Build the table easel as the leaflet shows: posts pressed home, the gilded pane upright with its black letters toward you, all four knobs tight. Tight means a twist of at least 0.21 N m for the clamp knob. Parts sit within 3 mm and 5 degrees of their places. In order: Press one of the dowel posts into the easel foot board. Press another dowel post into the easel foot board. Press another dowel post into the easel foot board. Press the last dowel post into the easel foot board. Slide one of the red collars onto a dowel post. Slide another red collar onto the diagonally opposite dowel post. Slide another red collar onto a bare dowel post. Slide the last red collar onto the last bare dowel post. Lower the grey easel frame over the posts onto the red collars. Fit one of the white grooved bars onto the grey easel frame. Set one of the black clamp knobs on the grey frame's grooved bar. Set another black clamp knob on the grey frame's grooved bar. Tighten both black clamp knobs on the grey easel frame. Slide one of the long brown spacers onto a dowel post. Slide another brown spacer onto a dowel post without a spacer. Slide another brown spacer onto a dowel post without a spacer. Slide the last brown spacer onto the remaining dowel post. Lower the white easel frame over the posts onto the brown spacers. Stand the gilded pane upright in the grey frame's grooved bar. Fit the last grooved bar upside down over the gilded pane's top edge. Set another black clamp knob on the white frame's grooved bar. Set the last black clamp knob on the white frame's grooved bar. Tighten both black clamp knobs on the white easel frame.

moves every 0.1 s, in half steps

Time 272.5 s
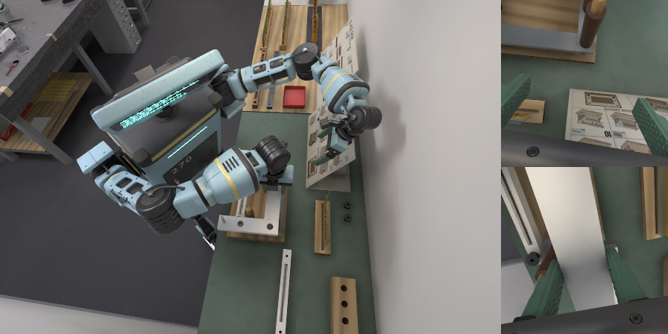C559 R503699349500600498600500490045e435648312 L542702386450586511523501597110e535657449

R523516589
R513532559
R506534527
R502526506
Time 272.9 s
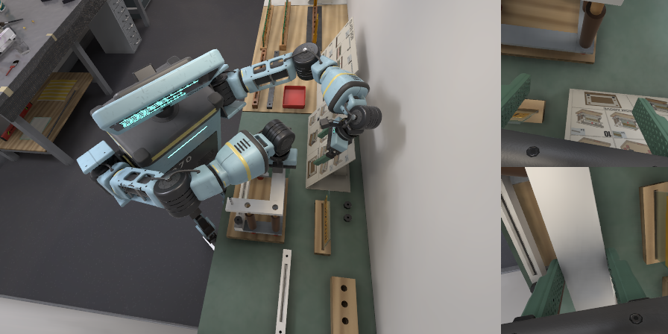C559 R506705363500600498600500491045e441651321 L542702386450586511523501597110e535657449

R500514500
hold
hold
hold
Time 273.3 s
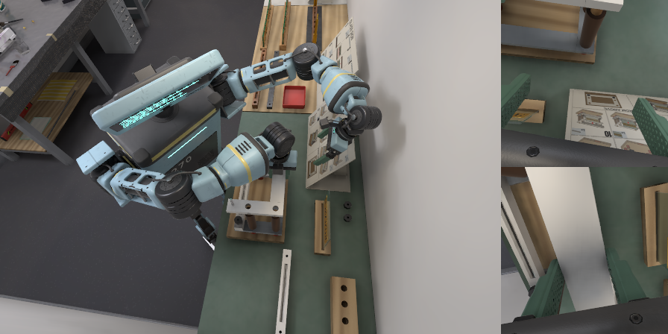C559 R507707363500600498600500491045e441652321 L542702386450586511523501597110e535657449

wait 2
R498498499
hold
R499498498
hold
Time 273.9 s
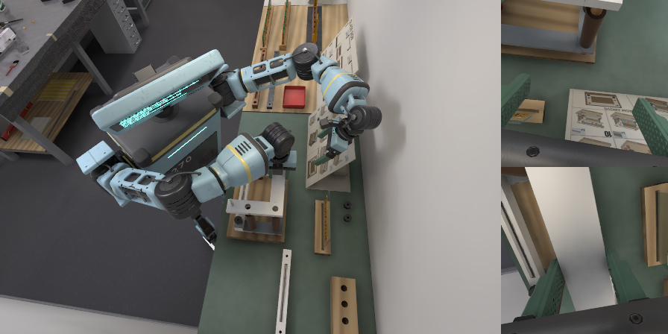C559 R506706363500600498600500491045e441652320 L542702386450586511523501597110e535657449

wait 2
R500500500
R500504500
R500508500
R498510501
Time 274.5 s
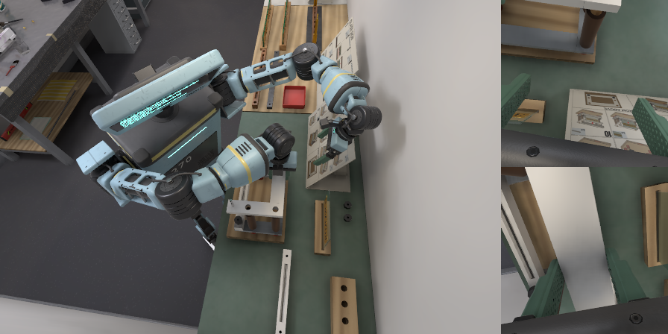C559 R507708363500600498600500491045e441652320 L542702386450586511523501597110e535657449

R498508501
R500508500
R500508500
R500510500
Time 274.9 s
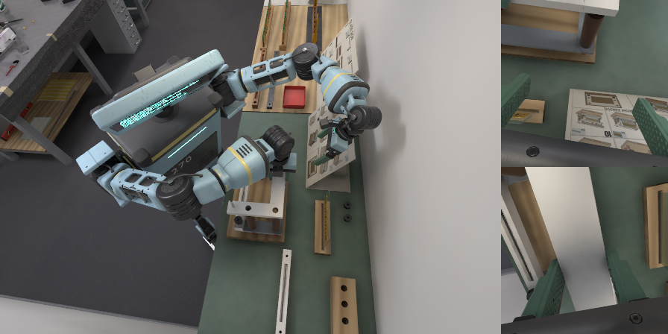C559 R506710363500600498600500491045e442653320 L542702386450586511523501597110e535657449

R500510500
R500508500
R498508501
R498510501
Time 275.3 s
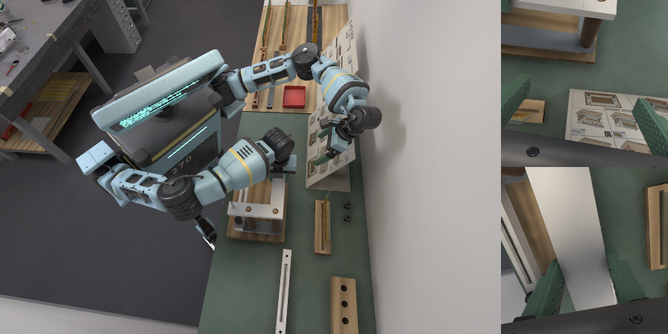C559 R506712363500600498600499491045e442654320 L542702386450586511523501597110e535657449

R500510500
R499508498
R500508500
R500508500
